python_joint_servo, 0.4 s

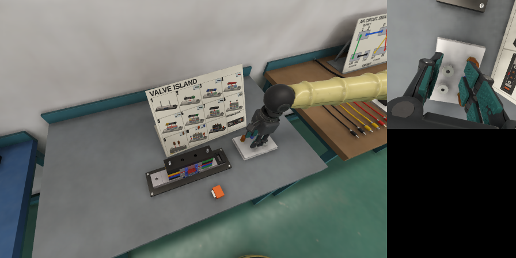R joints 124 90 47 127 -95 -82 -10, 510 -483 937, 2 1 -100, 73 -68 0, 39. Torso joints 685. Base. Camera 527 -21 1544, 30 -49 -82, -85 -53 2
arm.servo_j([2.172, 1.579, 0.826, 2.214, -1.661, -1.439, -0.181])
arm.gripper.move(0.039)
torso.move(0.685)
base.move(0.000, 0.000, 0.000)

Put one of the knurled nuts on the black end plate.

arm.servo_j([2.164, 1.633, 0.818, 2.213, -1.699, -1.451, -0.214])
